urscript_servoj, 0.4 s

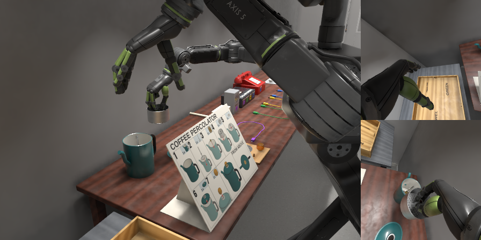R joints 87 55 -84 97 78 -57 16, 561 -224 1039, 2 0 -100, 88 48 2, 7, tips 15 36 124, 24 56 126, 6 60 125, -10 43 56, -22 42 51. L joints 114 58 -72 95 84 -97 36, 490 308 1284, 0 0 -100, -100 0 0, 96, tips 15 12 123, 21 -106 124, 4 -106 125, -13 -107 122, -28 -104 102. Torso joints 464. Base. Camera 391 873 1441, 7 -92 -38, -100 -6 -3
servoj([1.5190, 0.9607, -1.4635, 1.6960, 1.3659, -0.9913, 0.2789]) # right
rq_move(237) # right
set_thumb([0.015, 0.036, 0.124]) # right
set_index([0.024, 0.056, 0.126]) # right
set_middle([0.006, 0.060, 0.125]) # right
set_ring([-0.010, 0.043, 0.056]) # right
set_little([-0.022, 0.042, 0.051]) # right
servoj([1.9944, 1.0093, -1.2638, 1.6611, 1.4635, -1.6979, 0.6276]) # left
rq_move(0) # left
set_thumb([0.015, 0.012, 0.123]) # left
set_index([0.021, -0.106, 0.124]) # left
set_middle([0.004, -0.106, 0.125]) # left
set_ring([-0.013, -0.107, 0.122]) # left
set_little([-0.028, -0.104, 0.102]) # left
set_torso([0.464])
set_base([0.000, 0.000, 0.0000])

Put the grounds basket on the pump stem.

servoj([1.5100, 0.6733, -1.5071, 1.3644, 1.3511, -0.9244, 0.2432]) # right
rq_move(255) # right
set_thumb([0.016, 0.046, 0.121]) # right
set_index([0.023, 0.050, 0.124]) # right
set_middle([0.006, 0.055, 0.123]) # right
set_ring([-0.010, 0.044, 0.056]) # right
set_little([-0.021, 0.041, 0.051]) # right
servoj([1.9986, 1.0086, -1.2619, 1.6607, 1.4660, -1.7024, 0.6283]) # left
set_torso([0.462])
set_base([0.000, 0.000, 0.0002])
